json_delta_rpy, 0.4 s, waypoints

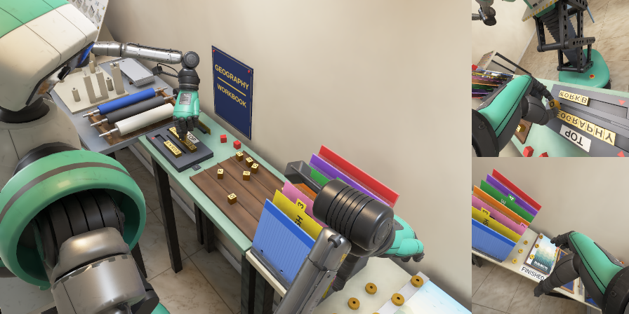R 380 -459 1093, 0 0 -100, 100 0 0, 96, tips 15 -12 123, 21 106 124, 4 106 125, -13 107 122, -28 104 102. L 441 253 883, 1 0 -100, 67 75 0, 6, tips 15 -32 124, 15 -62 125, 6 -45 63, -10 -42 56, -22 -42 51. Base. Camera 24 -621 1585, 44 63 -64, 82 -58 0

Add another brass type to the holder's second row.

{"right": {"position": {"x": 0.1, "y": -0.2, "z": -0.2}}, "left": {"position": {"x": -28.9, "y": 63.2, "z": -10.0}, "rotation": {"roll": 0.0, "pitch": 0.8, "yaw": -39.6}, "grip": 0.00, "thumb": {"thumb_x": 0.6, "thumb_y": -13.4, "thumb_z": -4.1}, "index": {"index_x": 2.1, "index_y": 13.3, "index_z": -4.2}, "middle": {"middle_x": 0.0, "middle_y": 0.0, "middle_z": -0.1}, "ring": {"ring_x": 0.2, "ring_y": 0.1, "ring_z": 0.1}, "little": {"little_x": 0.6, "little_y": 0.7, "little_z": 0.1}}}
